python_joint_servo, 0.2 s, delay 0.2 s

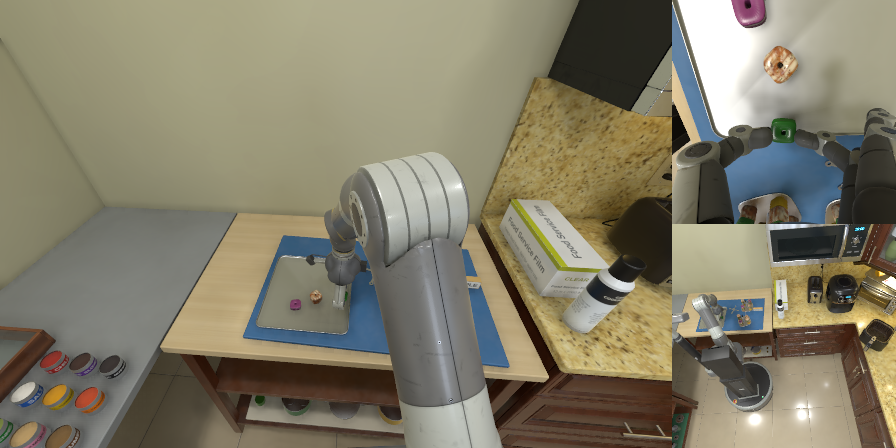R joints -22 28 -11 109 -6 51 6, 560 115 50, 0 0 -100, 98 -22 0, 25, tips 0 -26 158, 30 112 168, 0 23 160, -30 110 169. Torso joints 733. Base. Head -2 39. Camera 26 154 754, 78 -3 -63, -4 -100 0
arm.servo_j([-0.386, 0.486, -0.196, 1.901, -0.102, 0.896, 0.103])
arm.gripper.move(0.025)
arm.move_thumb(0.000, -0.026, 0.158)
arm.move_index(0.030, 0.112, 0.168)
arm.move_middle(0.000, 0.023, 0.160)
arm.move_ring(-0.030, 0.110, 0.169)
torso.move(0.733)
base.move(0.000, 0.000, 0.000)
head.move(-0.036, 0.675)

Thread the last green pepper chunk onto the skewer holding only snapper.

arm.servo_j([-0.274, 0.371, -0.172, 1.911, -0.186, 1.011, -0.218])
arm.gripper.move(0.010)
arm.move_thumb(0.000, -0.023, 0.157)
arm.move_index(0.030, 0.108, 0.170)
arm.move_middle(0.000, 0.018, 0.158)
arm.move_ring(-0.030, 0.104, 0.172)
